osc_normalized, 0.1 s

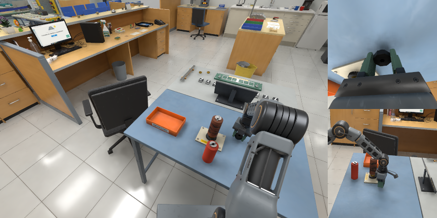R 522 -249 42, -1 1 -100, -65 -76 0, 38. Base. Camera 24 168 694, 74 1 -67, 2 -100 0

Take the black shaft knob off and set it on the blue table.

[-0.001, 0.000, -0.033, -0.006, 0.003, -0.012, 1.00, 0.000, 0.000, 0.000]
